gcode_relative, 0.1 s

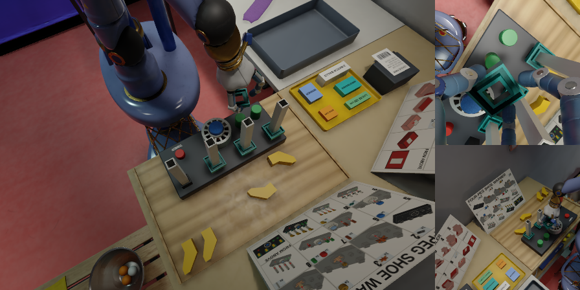R 359 231 225, 5 26 -96, 99 11 9, 48, tips 0 -36 146, 20 11 143, -31 20 146. Base. Camera 660 16 726, -37 14 -92, 48 88 -6

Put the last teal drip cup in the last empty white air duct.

G91 G1 X5.1 Y-24.2 Z11.2 A-0.4 B0.5 C-8.4 S33.2
